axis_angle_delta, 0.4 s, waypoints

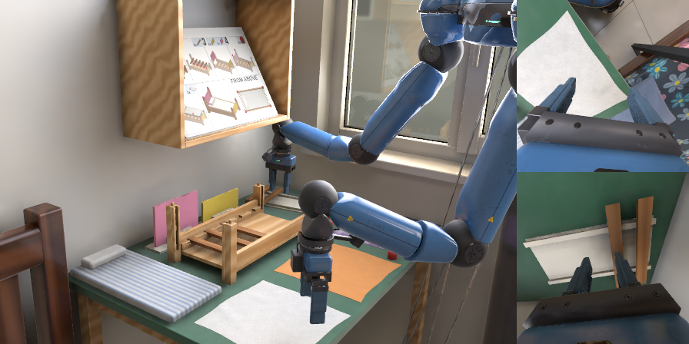R 435 -607 796, 2 -2 -100, 85 -53 3, 42. L 486 219 831, 0 0 -100, 0 100 0, 94. Base. Camera 706 1154 1399, -11 -95 -29, -99 10 2

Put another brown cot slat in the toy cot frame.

right position: 2.7 -1.1 -3.0; rotation: 0.64 0.66 -0.39 1.8
left position: 0.0 0.0 0.0
base: 0.0 0.0 0.0
